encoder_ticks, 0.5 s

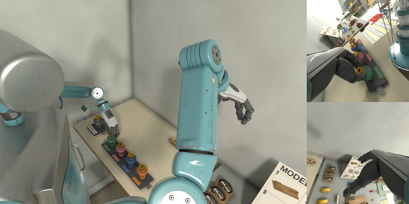R joints 102 6 -55 75 51 -108 53, 552 -30 1295, 0 0 -100, 100 0 0, 96, tips 15 -12 123, 21 106 124, 4 106 125. L joints -46 51 33 120 90 -62 -62, 245 391 892, 0 0 -100, -55 84 0, 20, tips 15 -27 124, 24 -61 125, 6 -63 125. Torso joints 370. Base. Camera 261 -416 1670, 19 79 -59, 98 -22 3
3212,2113,1423,2896,2633,815,2652,96,15,-12,123,21,106,124,4,106,125,1519,2631,2429,3409,3073,1347,1341,20,15,-27,124,24,-61,125,6,-63,125,370,0,0,2048

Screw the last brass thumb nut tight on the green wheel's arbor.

3212,2113,1423,2895,2633,815,2652,96,15,-12,123,21,106,124,4,106,125,1536,2635,2408,3420,3041,1371,1405,36,15,-18,124,24,-74,125,6,-74,125,370,0,0,2048
